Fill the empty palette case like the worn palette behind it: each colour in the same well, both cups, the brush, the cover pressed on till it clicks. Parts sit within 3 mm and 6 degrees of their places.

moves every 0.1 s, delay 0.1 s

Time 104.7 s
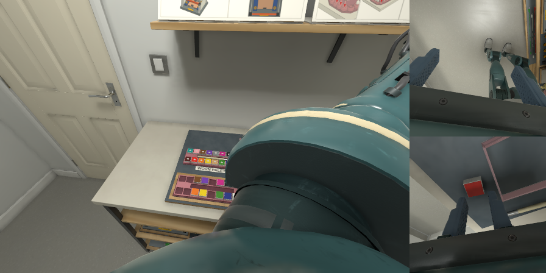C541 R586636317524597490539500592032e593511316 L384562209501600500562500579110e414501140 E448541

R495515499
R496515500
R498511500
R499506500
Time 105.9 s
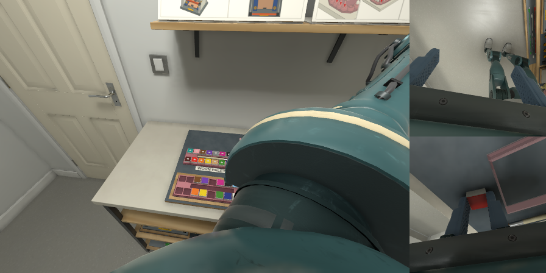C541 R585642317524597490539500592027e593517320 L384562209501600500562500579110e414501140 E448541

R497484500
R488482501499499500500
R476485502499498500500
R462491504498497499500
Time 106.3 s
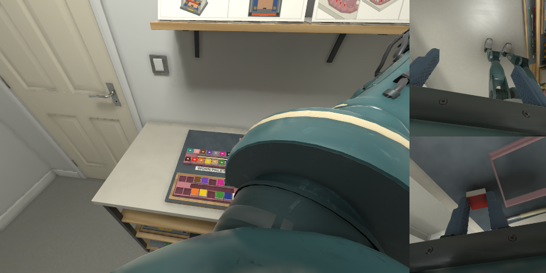C541 R581636318524596490538500592027e593513317 L384562209501600500562500579110e414501140 E448541

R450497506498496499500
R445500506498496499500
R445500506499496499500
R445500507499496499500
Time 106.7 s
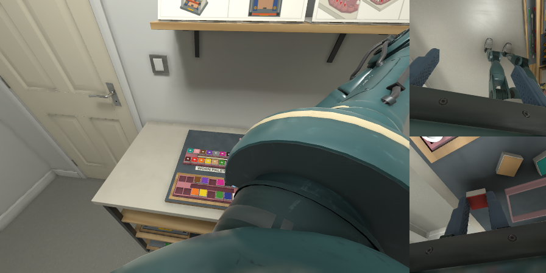C541 R561634320526596489533502594027e591519323 L384562208501600500562500579110e414501140 E448541

R446500506498496499500
R445500506498496499500
R445500506498496499500
R445500507498496500500
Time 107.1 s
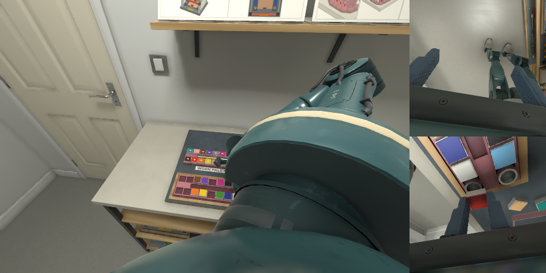C541 R538634323529595488528503596027e584536335 L384562209501600500562500579110e414501140 E448541

R446500507498496500500
R446500506498496499500e458534521
R445500506498496499500
R445499506499496499500
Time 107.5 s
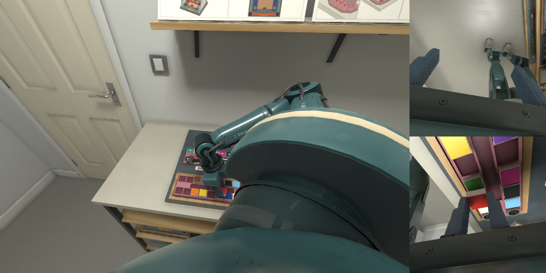C541 R515634326531594487522506597027e568552345 L384562209501600500562500579110e414501140 E448541

R446500506499496499500
R450500505498496499500
R456500505498496500500
R466503504499497500500
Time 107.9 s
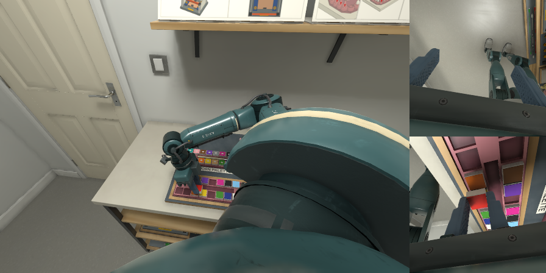C541 R493634328533593486517509598027e548563350 L384562209501600500562500579110e414501140 E448541

R477505503499497500500
R488504501
hold
hold
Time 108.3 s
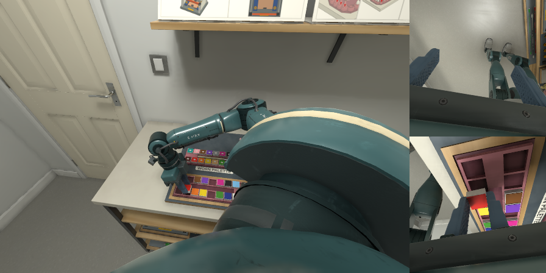C541 R485636329534593486514510599027e538566350 L384562209501600500562500579110e414501140 E448541

hold
hold
R499506501500500499500
R498511501
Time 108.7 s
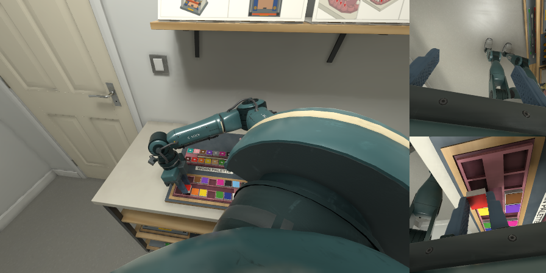C541 R485636329534593486514510599027e538566350 L384562209501600500562500579110e414501140 E448541

R498511501501500499500
R499507501
R499504502502500501500
R499502502503500503500
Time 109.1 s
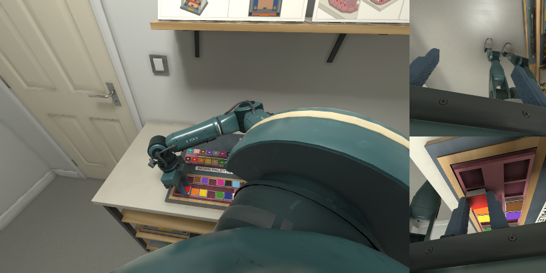C541 R484640330535593487514508599027e536568349 L384562209501600500562500579110e414501140 E448541

R500504501506500505500
R501505500509500507500
R501504500507500505500
hold
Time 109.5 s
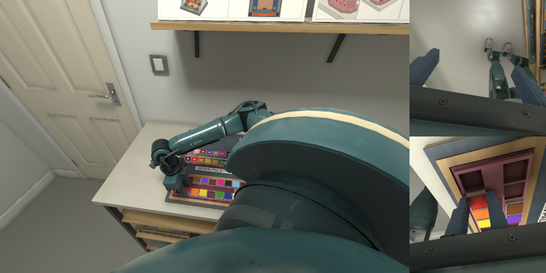C541 R484641330527596496513500599027e538568349 L384562209501600500562500579110e414501140 E448541

hold
hold
R500500500500500500510
R500500500500500500508
hold
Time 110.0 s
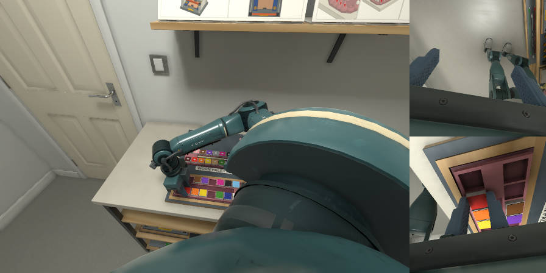C541 R484641330527596497513500599031e539568349 L384562209501600500562500579110e414501140 E448541

hold
R500496500
R501489501
R505486506
